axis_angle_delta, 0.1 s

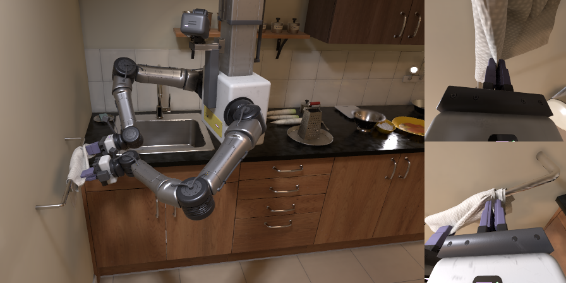R 592 -36 1057, 95 -18 -26, -24 -95 -20, 4. L 620 111 1031, 92 -27 -29, -28 8 -96, 4. Base. Camera 606 1232 1724, -35 -82 -46, -93 37 5

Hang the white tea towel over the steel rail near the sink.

right position: 0.0 0.0 0.0; rotation: 0.10 -0.27 -0.96 0.1; gripper: 0.0
left position: 0.0 -0.2 -1.0; rotation: -0.29 -0.93 -0.22 6.7; gripper: 0.0
